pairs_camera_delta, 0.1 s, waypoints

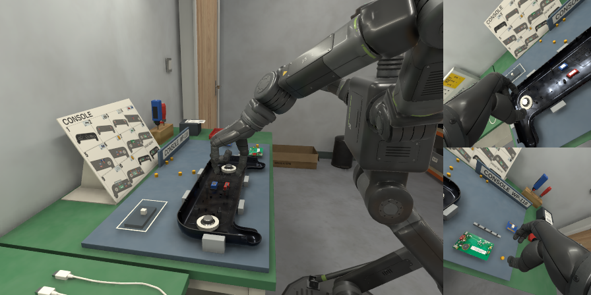R 176 -136 1222, -1 95 32, -97 -10 24, 40, tips 15 19 124, 24 74 125, 6 74 125, -10 40 66, -22 39 59. L 15 55 653, -1 95 32, 96 9 -25, 25, tips 15 -19 125, 15 -74 126, 7 -44 74, -10 -40 66, -21 -39 60. Base. Camera 428, 1 -95 -32

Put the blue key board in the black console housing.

R: position x=+0 y=+0 z=+0 rotation rx=+0.2 ry=+0.6 rz=+0.1 grip=-1 thumb thumb_x=+0 thumb_y=+1 thumb_z=+0 index index_x=+0 index_y=+0 index_z=+0 middle middle_x=+0 middle_y=+0 middle_z=+0 ring ring_x=+0 ring_y=+0 ring_z=-1 little little_x=+1 little_y=+0 little_z=-1 | L: position x=+0 y=+0 z=-1 grip=+1 thumb thumb_x=+0 thumb_y=+0 thumb_z=+0 index index_x=+0 index_y=-1 index_z=+0 middle middle_x=+0 middle_y=+0 middle_z=+0 ring ring_x=+0 ring_y=+0 ring_z=-1 little little_x=+0 little_y=+0 little_z=+0 | base forward=+2 left=-5 turn_left=+3.1
